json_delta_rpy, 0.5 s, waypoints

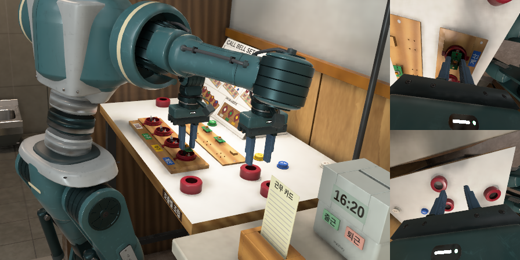R 280 -356 117, 0 0 -100, -94 34 0, 42. L 290 -95 58, 0 0 -100, -94 34 0, 21. Base. Camera -546 -920 575, 67 64 -37, 71 -70 7

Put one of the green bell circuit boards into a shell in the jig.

{"right": {"position": {"x": 0.0, "y": 0.2, "z": -0.2}}, "left": {"position": {"x": 92.5, "y": 16.0, "z": 18.1}, "rotation": {"roll": 0.4, "pitch": -0.2, "yaw": -0.2}, "grip": 0.33}, "base": {"forward": 0.0, "left": 0.1, "turn_left": 0.0}}
